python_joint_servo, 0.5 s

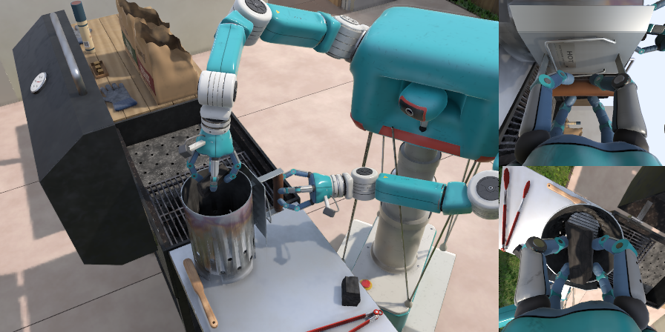R joints 112 59 -107 66 -66 76 -11, 611 -351 300, 20 -4 -98, -81 -57 -14, 50, tips 0 -33 122, 27 0 122, 0 31 123, -30 0 122. L joints 66 0 -83 76 -43 -35 -27, 453 -259 158, 55 -83 0, 59 39 71, 33, tips 0 24 122, 25 0 123, 0 -22 122, -22 0 122. Torso joints 382. Camera 1213 116 1016, -63 -39 -67, -49 87 -5
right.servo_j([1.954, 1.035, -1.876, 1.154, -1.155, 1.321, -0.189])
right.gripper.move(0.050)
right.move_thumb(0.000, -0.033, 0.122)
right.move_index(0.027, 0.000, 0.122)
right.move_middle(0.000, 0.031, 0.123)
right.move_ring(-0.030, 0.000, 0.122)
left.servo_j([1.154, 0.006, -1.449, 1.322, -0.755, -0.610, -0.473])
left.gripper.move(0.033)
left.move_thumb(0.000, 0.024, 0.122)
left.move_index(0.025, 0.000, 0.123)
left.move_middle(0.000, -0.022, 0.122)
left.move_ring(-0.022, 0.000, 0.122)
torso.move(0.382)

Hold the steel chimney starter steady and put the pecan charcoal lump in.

right.servo_j([1.886, 1.050, -1.931, 1.266, -1.194, 1.162, -0.123])
right.gripper.move(0.035)
right.move_thumb(0.000, -0.018, 0.117)
right.move_index(0.009, 0.000, 0.115)
right.move_middle(0.001, 0.009, 0.114)
right.move_ring(-0.009, 0.000, 0.114)
left.servo_j([1.155, 0.008, -1.449, 1.326, -0.749, -0.614, -0.477])
left.gripper.move(0.018)
left.move_thumb(0.000, 0.011, 0.116)
left.move_index(0.000, -0.005, 0.111)
left.move_middle(0.000, 0.000, 0.111)
left.move_ring(0.000, -0.005, 0.111)
